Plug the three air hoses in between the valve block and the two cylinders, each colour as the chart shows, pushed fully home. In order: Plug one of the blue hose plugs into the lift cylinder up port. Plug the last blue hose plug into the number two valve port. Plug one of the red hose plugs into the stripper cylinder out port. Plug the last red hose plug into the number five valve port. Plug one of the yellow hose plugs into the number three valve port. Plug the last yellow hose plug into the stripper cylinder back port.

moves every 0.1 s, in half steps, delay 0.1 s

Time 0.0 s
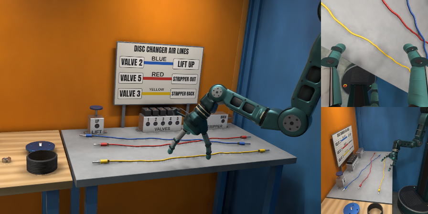C514 R534606536492592538587488547148t500416653i573542653m427542653e608559486

hold
R500506500
R500520500e500518500
R500536500e500536500
R500544500e500548500
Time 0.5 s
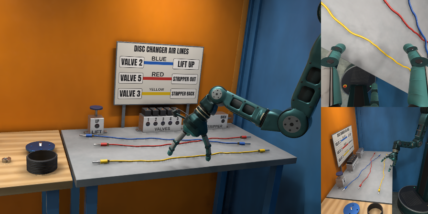C514 R534610536492592538587488548148t500416653i573542653m427542653e608563486

R500538500e500544500
R500526500e500530500
hold
hold
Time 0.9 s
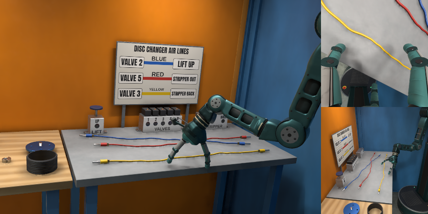C514 R534615536492592538587488548148t500416653i573542653m427542653e608569486

R500498500
hold
hold
R498494496499506503500t500505500i496498500m504498500
R496488493496514506500t500510500i491495500m509495500
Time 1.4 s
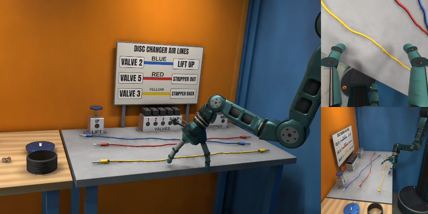C514 R534615536492592538588488546148t500417653i572542653m428542653e608569486

R496478488495522512500t500511500i490494500m510494500
R497474486494530514500t500510500i491495500m509495500
R496470484495534516500t500507500i491495500m509495500
R495472482496532515500t500505500i491495500m509495500
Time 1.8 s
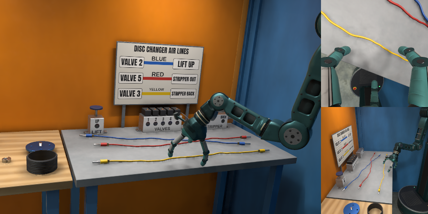C514 R533610533491593536596498529122t500430653i560535653m440535653e610569484

R495470482497532517500t500505500i491495500m509495500
R495472482499532516500t500506500i491495500m509495500
R496472484499534516500t500507500i490494500m510494500
R495472485501532515500t500508500i490494500m510494500
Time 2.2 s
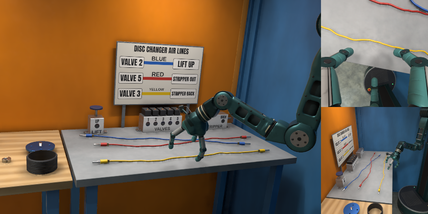C514 R532604530489592537599510506101t500437653i549528653m451528653e613570481

R495478487500528513500t500508500i490494500m510494500
R496482488501522511500t500508500i490494500m510494500
R496488493502514508500t500508500i490494500m510494500
R498492496502508504500t500508500i489494500m511494500
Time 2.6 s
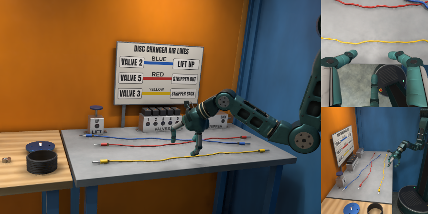C514 R531600528487591540598518490076t500447653i537522653m463522653e614570480

R499496498501504502500t500511500i489494500m511494500
Rt500512500i490494500m510494500
R500500500500502500500t500512500i495497500m505497500
Rt500513500i496498500m504498500
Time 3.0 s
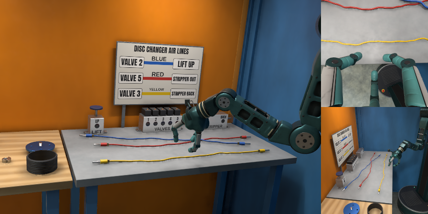C514 R531599527487591540597519488050t500461653i526515653m474515653e614570480

Rt500504499i497498499m503498499
Rt500509497i487492495m513492495
Rt500510500i494497500m508496500
Rt500511501m513493497
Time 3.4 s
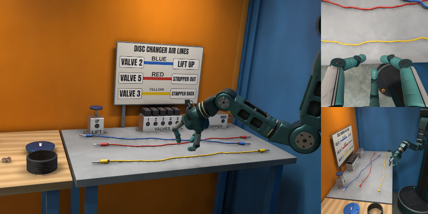C514 R531599527488591540597519487029t500472651i517510650m483510650e614570480

Rm517490489
Rt500503500m517490489
Rm516491488
Rm513492491
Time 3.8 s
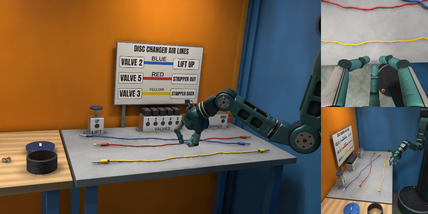C514 R531599527488591540597519487013t500478653i519511653m500500641e614570480

hold
hold
hold
hold
B500500503
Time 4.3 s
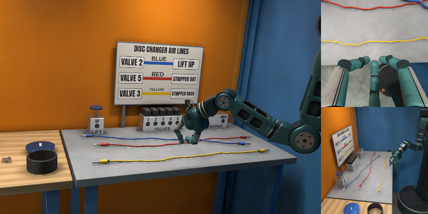C514 R531599527488591540597519487020t500479652i519511653m509495634e614570480

B500500513
B500500528
R499500498 B500500543
B500500555
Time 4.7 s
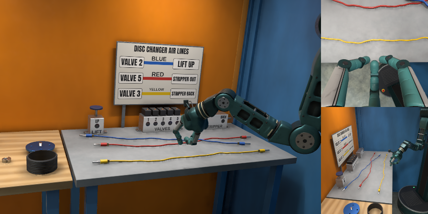C514 R528599522486591540598519492020t500479652i519511653m509495634e613570478

R498500496 B500500565
B500500573
B500500578
B500500580
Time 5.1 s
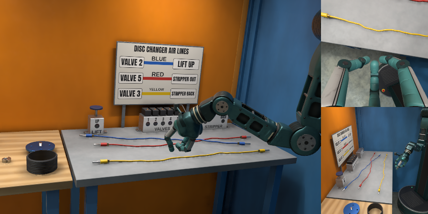C514 R519599501479591536598519511020t500479652i519511653m509495634e610570474

B500500578
B500500573
B500500566
B500500556
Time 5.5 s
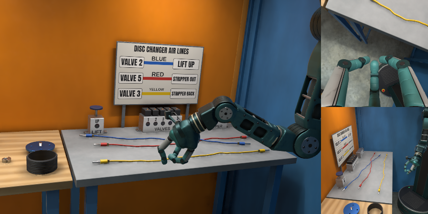C514 R513599475471591531593519532020t500479652i519511653m509495634e609570468

B500500544
B500500531
R501500502 B500500515
R500500504 B503500502
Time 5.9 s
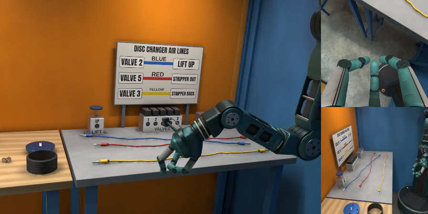C514 R513599461468591527589519542020t500479652i519511653m509495634e608570466

B511500490
B522500482
B534499473
B543499466
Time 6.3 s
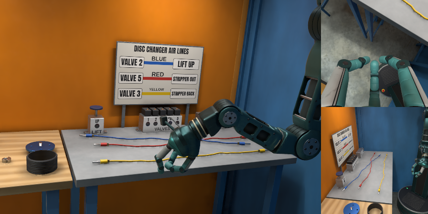C514 R508599466468590528590519540020t500479652i519511653m509495634e601570469

R493504504 B552498460
B559498455
B565497450
B569497447
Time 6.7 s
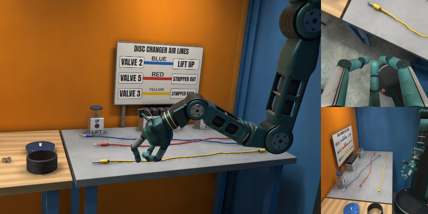C514 R488599487472591532594519529020t500479652i519511653m509495634e580570480

R499500503 B572496445
B572496446
B571496447
B569497450
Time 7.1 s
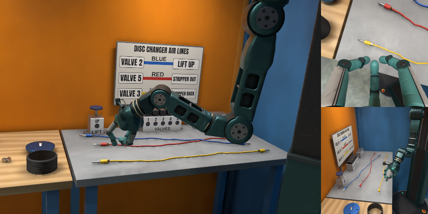C514 R465599519478591536597519514020t500479652i519511653m509495634e555570498

B564497453
B557498457
B549498462
B541498469
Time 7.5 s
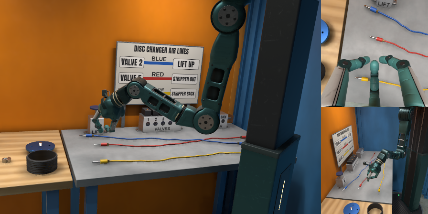C514 R450600549482591538598519501020t500479652i519511653m509495634e537570515

B531499476
R503498496 B520499487
R502498495 B509499495
hold
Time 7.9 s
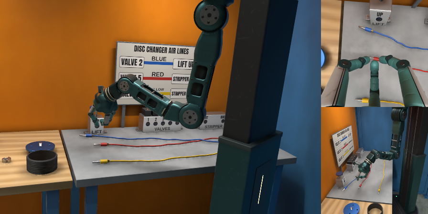C514 R444600564485591539598519495020t500479652i519511653m509495634e531570522

hold
hold
hold
hold
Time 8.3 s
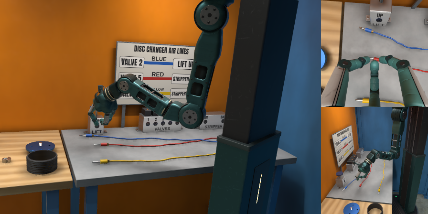C514 R445599562484591539598519495020t500479652i519511653m509495634e531570522

hold
hold
hold
R499508516500506500500 B500500500
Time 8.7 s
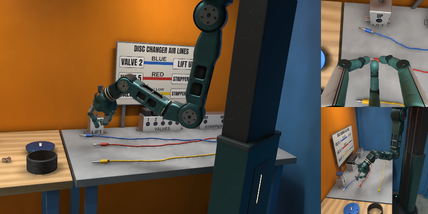C514 R445599563485591539598519495020t500479652i519511653m509495634e531570522

R497520535500512500500
R493532557500520500500
R492540569500524500500
R493538566501522502500
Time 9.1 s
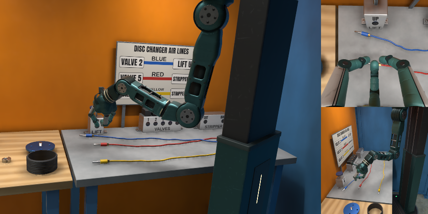C514 R444604571489591540597519485020t500479652i519511653m509495634e527570524

R497528551501516502500
R497518535503512501500
R497512521502508499500
R499506512500504500500
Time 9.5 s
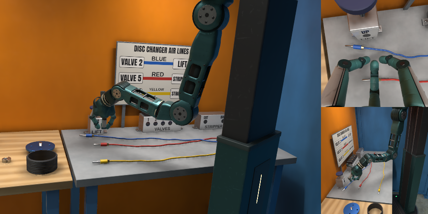C514 R443610581493591542595519474020t500479652i519511653m509495634e523569526

R499504507
hold
R500500500
hold
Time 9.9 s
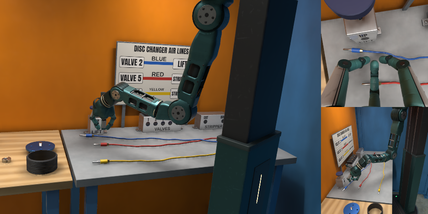C514 R443610582493591542594519473020t500479652i519511653m509495634e523569526

hold
R499510521503496501500
R498518541507492501500
R497526551507488501500
R497526547505488502500
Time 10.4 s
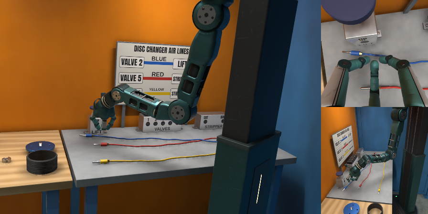C514 R443613587492589544595520477020t500479652i519511653m509495634e522569528

R497526530504492503500
R500524513
R501520502
R500512500
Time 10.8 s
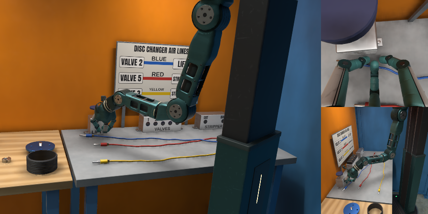C514 R442618593489588545596521482020t500479652i519511653m509495634e522568529

R499506498
R500504500
hold
hold
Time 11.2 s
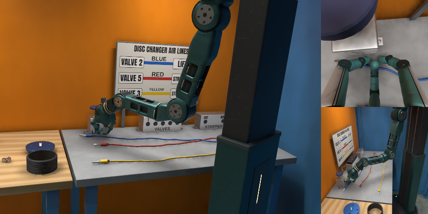C514 R442619593489588545596522482020t500479652i519511653m509495634e522568529

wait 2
R500504500
R500506500
R500506500
R498504501
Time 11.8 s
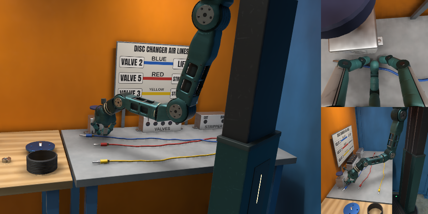C514 R442620593489588545596521482020t500479652i519511653m509495634e522568529

R500506500
R500506500
R500506500
R500506500
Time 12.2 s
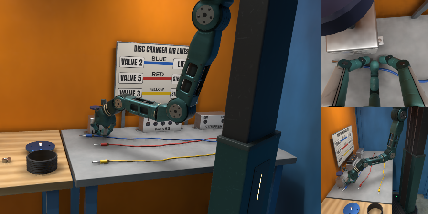C514 R442621593489588545596522482020t500479652i519511653m509495634e522568529

R500506500
R501508497
R501510497i499500499
R502512499t500501500
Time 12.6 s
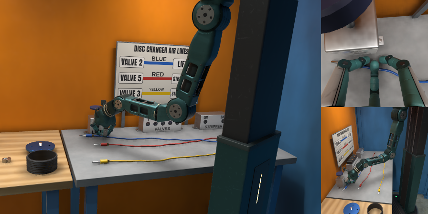C514 R442622593488588546596522482020t500479652i519511653m509495634e522568529

R500500500i498499499
R500500500499500498500
hold
Ri500500501
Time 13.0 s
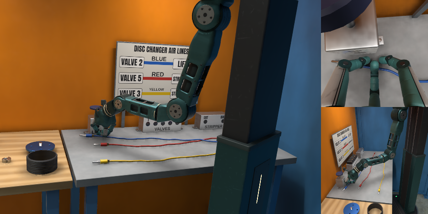C514 R442622593488588546596522482018t500480652i518510652m509495634e522568529

Rt500498500
hold
R503500496t500498500i501500500
R504498491499500498500i502501500
R508496485
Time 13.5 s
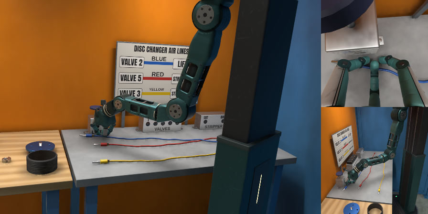C514 R442621592489588546596522482020t500478652i518511653m509495634e522568529

R509496478
R511498472t500501500i499500500
R512500470
R511500472
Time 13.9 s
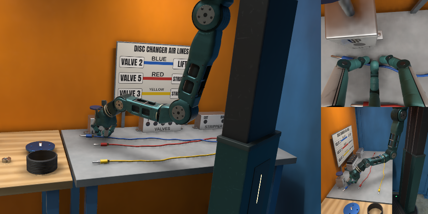C514 R444621588489588546596521482021t500478652i519511653m509495634e526569526

R511500472
R510500475
R508500480
R505502488
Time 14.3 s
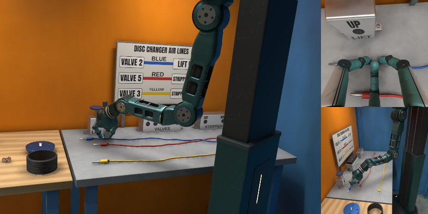C514 R446621582489588546596521482020t500478652i519511652m509495634e529570524

hold
R500500500
hold
hold
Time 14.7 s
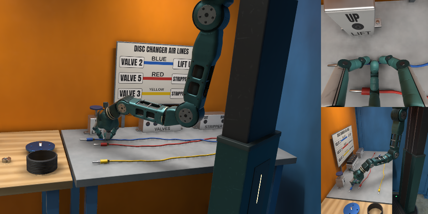C514 R447621581489588546596521482020t500478652i519511652m509495634e529570524

R500478500500498500500
R499458498500494500500
R496454497500484500500
R495468498499472498500
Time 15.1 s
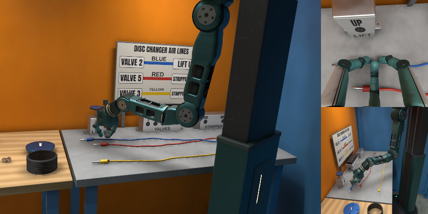C514 R446616581488588545597521485020t500478652i519511652m509495634e530570524

R495482498499470498500
hold
hold
hold
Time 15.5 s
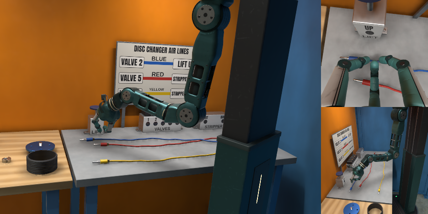C514 R445612581482588543598520500020t500478652i519511652m509495634e531570524

R497498499500492500500
R496498497500482500500
R495498498500472500500
R495500498500464500500
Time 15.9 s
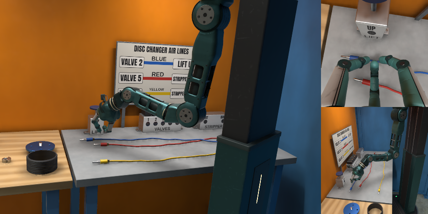C514 R445612580478589541598520508020t500478652i519511652m509495634e531570524

R490498498500460500500
R490498498498460501500
R490498498498460501500
R490498498500458500500
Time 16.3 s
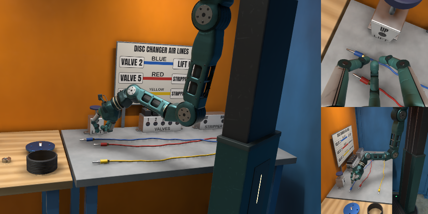C514 R443612579468589533592521534019t500479652i519511652m509495634e529570527

R490498498500458500500
R490498498499460498500
R488498499499460498500
R488498499500460500500
